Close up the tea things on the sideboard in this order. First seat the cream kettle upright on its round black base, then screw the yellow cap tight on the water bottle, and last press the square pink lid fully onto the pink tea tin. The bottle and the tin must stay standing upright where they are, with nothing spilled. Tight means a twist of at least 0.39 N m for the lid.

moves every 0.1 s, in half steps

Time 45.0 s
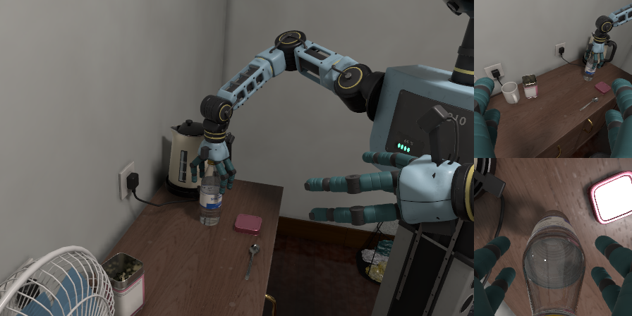C525 R492639502499600500583501444083t519450631i519550631m481550631r481451631e544549546 L539560362436535568573499569112t519566631i519434631m481434631r481566631e635587327

R504522504
R504526504
R504528504
R504532504
R504532504
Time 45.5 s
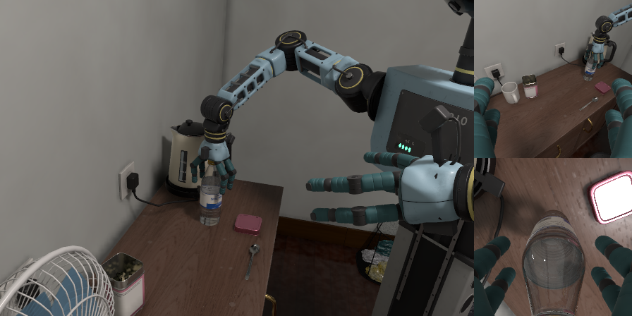C525 R492639502499600500583501444083t519450631i519550631m481550631r481451631e544549546 L539560362436535568573499569112t519566631i519434631m481434631r481566631e635587327

R504532504500500498500
hold
hold
hold
hold
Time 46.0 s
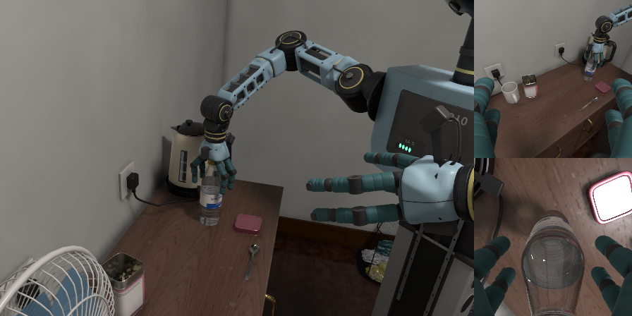C525 R492639502500600499583500444083t519450631i519550631m481550631r481451631e544549546 L539560362436535568573499569112t519566631i519434631m481434631r481566631e635587327

R502534506500502500500
R500534506500510500500
R500534506500522500500
R500534506500530498500
R502534506500532498500
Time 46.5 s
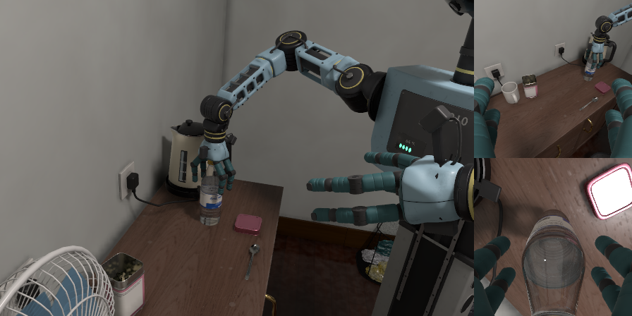C525 R492639502499600499576500435083t519450631i519550631m481550631r481451631e544549546 L540560362436535568573499569112t519566631i519434631m481434631r481566631e635587327

R502534504500526500500
hold
hold
hold
hold
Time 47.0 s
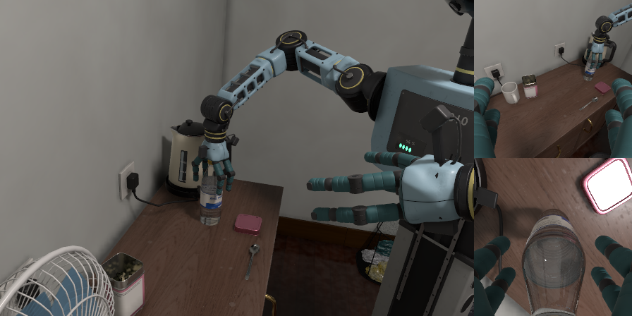C525 R492639502499600499570500429083t519450631i519550631m481550631r481451631e544549546 L540560362436535568573499569112t519566631i519434631m481434631r481566631e635587327

R500536506502502498500
R500538506502502496500
R500538506502510496500
R500538506500518498500
R498538506500524498500
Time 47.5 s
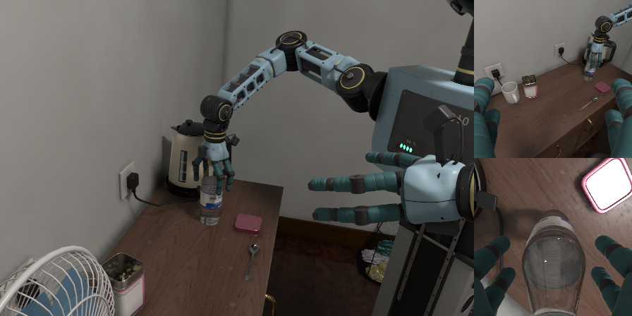C525 R492639502499600499567500426083t519450631i519550631m481550631r481451631e543549546 L540560362436535568573499569112t519566631i519434631m481434631r481566631e635587327

R500538506500526498500
R500538506500520498500
hold
hold
R500538506500504496500
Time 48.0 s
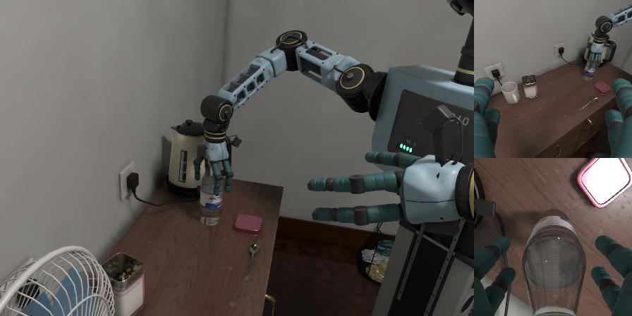C525 R492639502499600499560500420083t519450631i519550631m481550631r481451631e544549546 L540560362436535568573499569112t519566631i519434631m481434631r481566631e635587327

hold
hold
hold
hold
R500538504500504496500
